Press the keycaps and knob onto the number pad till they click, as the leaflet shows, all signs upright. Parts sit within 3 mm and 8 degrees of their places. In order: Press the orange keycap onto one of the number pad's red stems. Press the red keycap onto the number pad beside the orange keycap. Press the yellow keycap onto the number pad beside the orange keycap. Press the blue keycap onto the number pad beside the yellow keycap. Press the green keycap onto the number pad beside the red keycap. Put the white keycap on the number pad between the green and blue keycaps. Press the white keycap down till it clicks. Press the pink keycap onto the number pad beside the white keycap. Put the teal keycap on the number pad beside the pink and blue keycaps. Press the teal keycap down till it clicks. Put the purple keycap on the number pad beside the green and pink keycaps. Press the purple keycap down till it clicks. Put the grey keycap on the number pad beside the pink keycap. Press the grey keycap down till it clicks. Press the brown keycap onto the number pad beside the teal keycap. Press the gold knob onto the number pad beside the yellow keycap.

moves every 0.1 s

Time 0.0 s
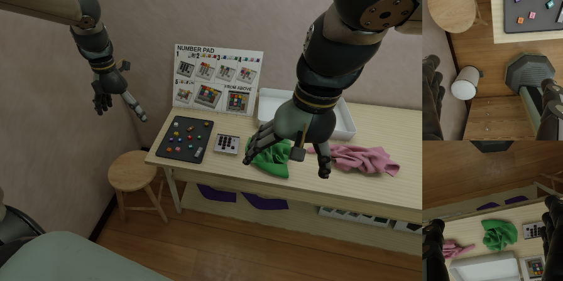C548 R536579309500600500406500535126t500425645i523574647m500574647r477574647e599503270 L429599373500600501593500464126t500576645i523426647m500426647r477426647e405494305

R501499498 L501499498
B503500500
B512500500
R501500500 B525500500
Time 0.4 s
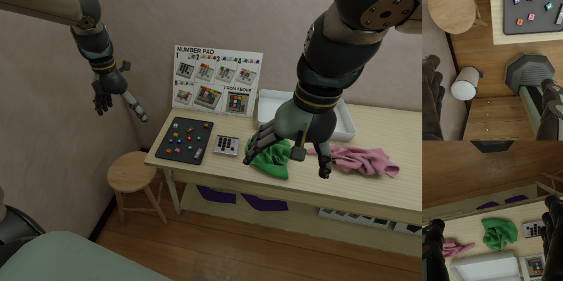C547 R536579310500600500406500535126t500425645i523574647m500574647r477574647e599503270 L430598373500600501593500464126t500576645i523426647m500426647r477426647e406494306

B535500500
L502501504 B543500500
B547500500
B547500500
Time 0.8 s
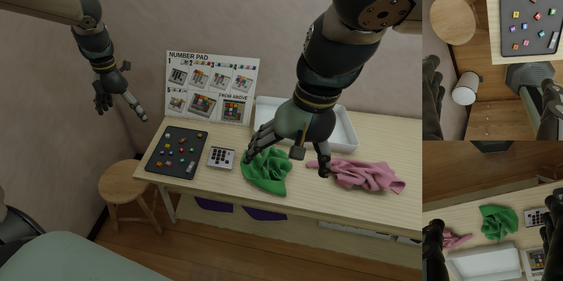C548 R536580309500600500406500535126t500425645i523574647m500574647r477574647e597503267 L429599373500600500593500464126t500576645i523426647m500426647r477426647e404494303

B544500500
B536500501
B527500500
B516500500
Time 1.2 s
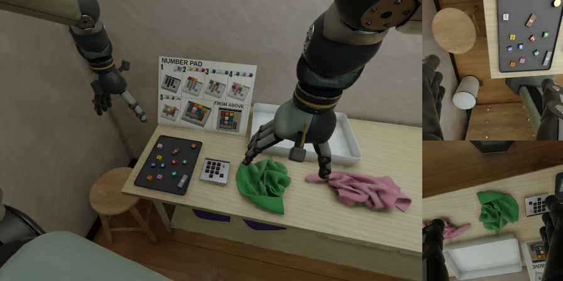C548 R536580308500600500406500535126t500425645i523574647m500574647r477574647e598503267 L429599372500600500593500464126t500576645i523426647m500426647r477426647e404493303

hold
hold
hold
hold
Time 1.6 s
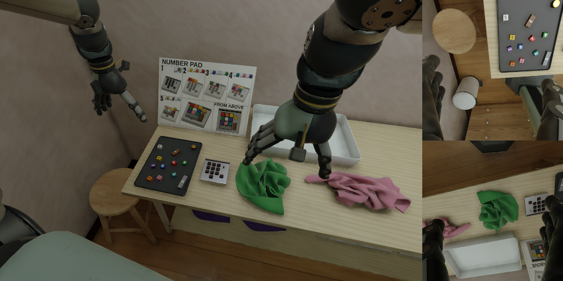C548 R536579309500600500406500535126t500425645i523574647m500574647r477574647e599503270 L429598373500600501593500464126t500576645i523426647m500426647r477426647e405494306

hold
hold
hold
hold
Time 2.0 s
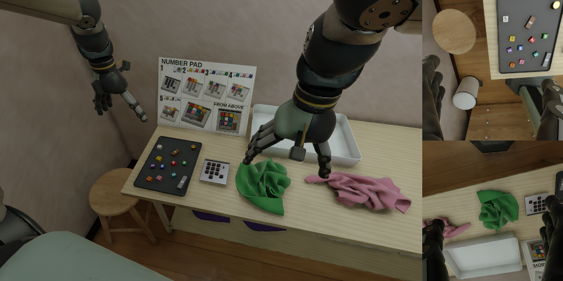C548 R536580309500600500406500535126t500425645i523574647m500574647r477574647e599503269 L429599373500600500593500464126t500576645i523426647m500426647r477426647e405494305

hold
hold
Li500499500r500499500
Li500493497r500493497
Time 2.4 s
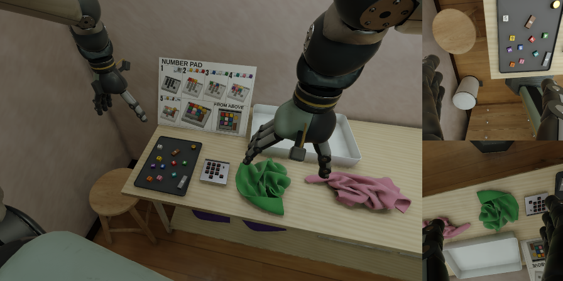C548 R536579309500600500406500535126t500425645i523574647m500574647r477574647e599503270 L429599373500600500593500464126t500576645i523425646m500426647r477425646e405494305

Li500486493r500486493
Li500482490r500482490
Li500480487r500480487
Li500485490r500485490
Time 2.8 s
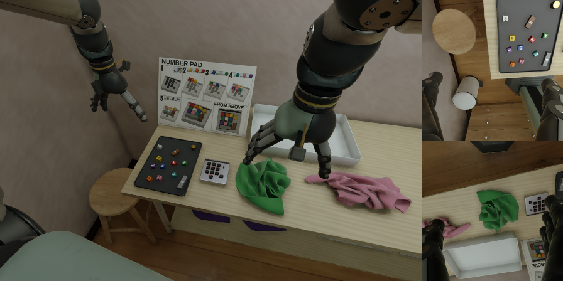C548 R536579309500600500406500535126t500425645i523574647m500574647r477574647e599503270 L429599373500600501593500464126t500576645i523404634m500426647r477404634e405494305

Li500491492r500491492
hold
Li500498498r500498498
R501500498 Lt500497500m500503500
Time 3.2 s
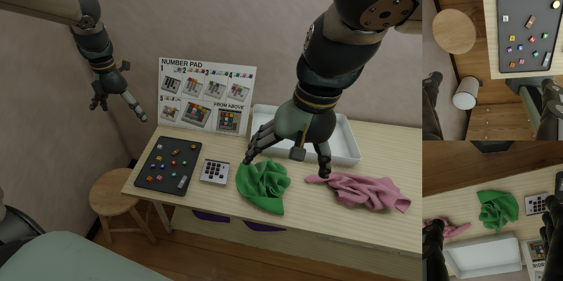C548 R536579309500600500406500535126t500425645i523574647m500574647r477574647e599503270 L429599373500600500593500464126t500575645i523401632m500426647r477401632e405494305

R503499497e501497497 Lt500494500m500506500
R507499494e504493491 Lt500491500m500509500
R513499489e509491485 Lt500490500m500510500
R518499486e512490481 Lt500490500m500510500
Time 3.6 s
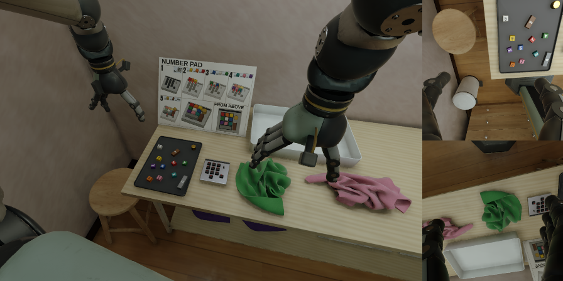C548 R540579306500600500406500535126t500425645i523574647m500574647r477574647e601500266 L429599373500600500593500464109t500565645i523400631m500438647r477400631e405494305

R519499485e512489478 Lt500492500m500510500
R517500487e510491480 Lt500494500m500510500
R511500491e505493486 Lt500494500m500504500
R506499495e502495493 Lt500494499m500504500
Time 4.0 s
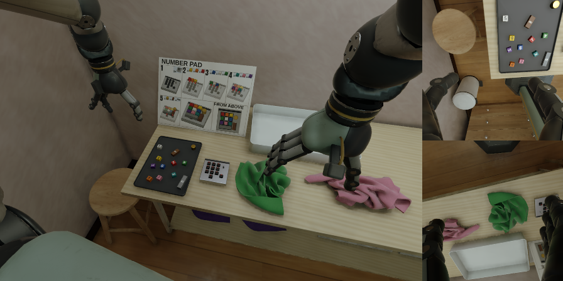C548 R546579302500600500406500535126t500425645i523574647m500574647r477574647e605496257 L429598373500600501593500464092t500557646i523400631m500447647r477400631e405494306

Re500498498 Lt500502500i500498498m500504500r500498498
Lt500493501i500500499m500520500r500500499
Lt500501500i500498498m500501500r500498498
Lt500497499
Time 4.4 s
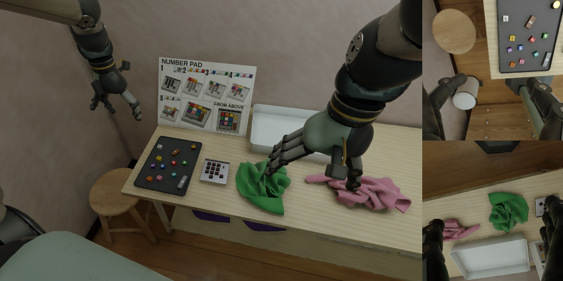C548 R546579302500600500406500535126t500425645i523574647m500574647r477574647e605495256 L429599373500600500593500464081t500555646i523402633m500456647r477402633e405494305

Lt500498499i500497498r500497498
hold
R501499497 L501498498i500496497r500496497
L501498497
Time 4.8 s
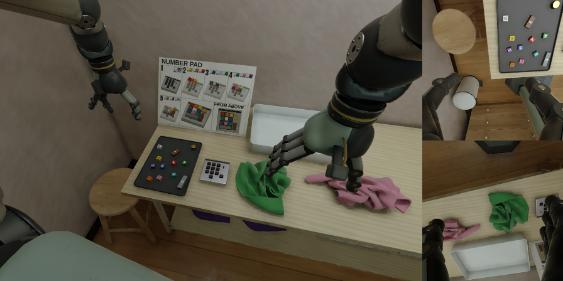C548 R546579302500600500406500535126t500425645i523574647m500574647r477574647e605495256 L429598373500600500593500464085t500552645i523398630m500450647r477398630e405494305

hold
L501498498m500499500
hold
Li500498498r500498498
L500499499
L498498499500499500500
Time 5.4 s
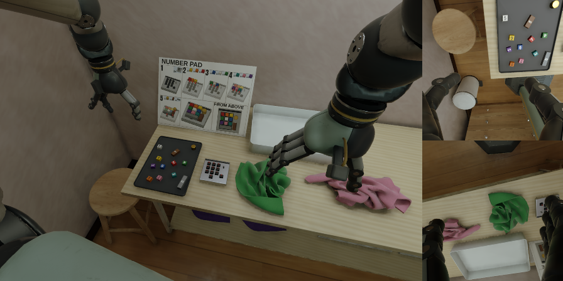C548 R546579302500600500406500535126t500425645i523574647m500574647r477574647e605495256 L429598372500600501593500464085t500552645i523399631m500450647r477399631e405493305

L496497499501498499500
L493496499501497498500
L490495499501497498500
L487494500502496498500
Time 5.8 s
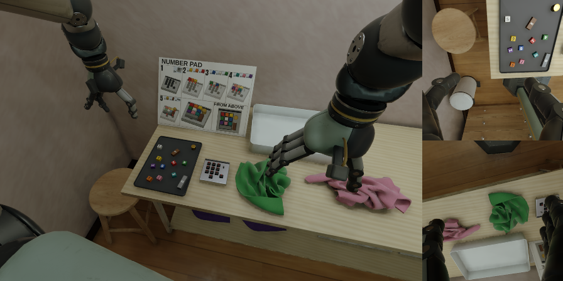C548 R546579302500600500406500535126t500425645i523574647m500574647r477574647e605495256 L426597373502600502595498468085t500552645i523399631m500450647r477399631e402494303

L485493500502494497500
L484493499502493496500
L482494499503493495500
L480495498503492494500
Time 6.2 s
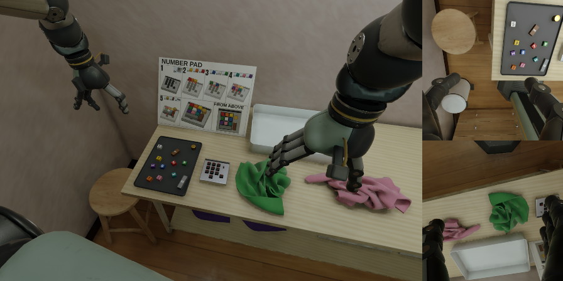C548 R546579302500600500406500535126t500425645i523574647m500574647r477574647e605495256 L419595373508599506597493477085t500552645i523399631m500450647r477399631e394496298

L479496497502492494500
L479498497502491493500
L480500496502491492500
L482502496502491491500
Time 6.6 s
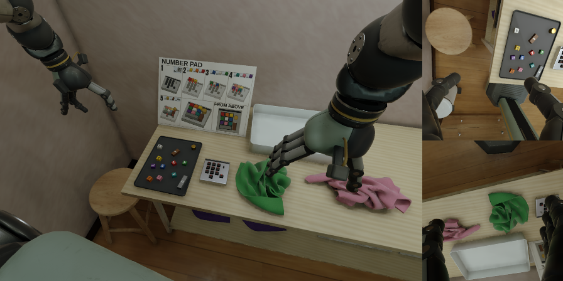C548 R547579302500600500406500535126t500425645i523574647m500574647r477574647e606495256 L410594373518598511598483490085t500552645i523399631m500450647r477399631e384501291

L483504495502491491500
L486507495501491490500
L490510495501492489500
L494514496500492488500
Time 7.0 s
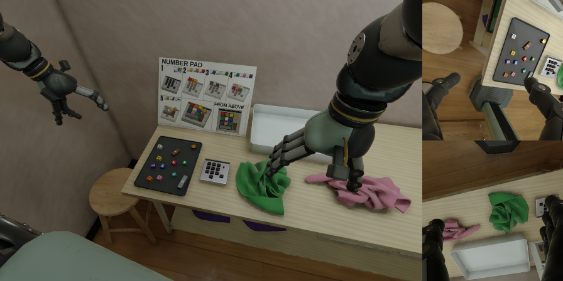C548 R547579302500600500406500535126t500425645i523574647m500574647r477574647e606495256 L403598372532593516594467502085t500552645i523399631m500449647r477399631e375511284

L500516497500493487500e481533493
L506517498500495487500e482537495
L512519499499496487500e486538500
L518520501499497487500e490539504
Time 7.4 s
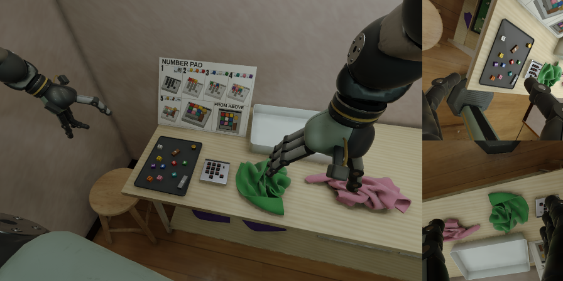C548 R547579302500600500406500535126t500425645i523574647m500574647r477574647e606495256 L406606371549585519585449511085t500552645i523399631m500449647r477399631e367526282

L525519503499498487500e492538505
L531517505499499487500e497537510
R501499498 L537515506498501487500e500537515
L543514506498503487500e503537519
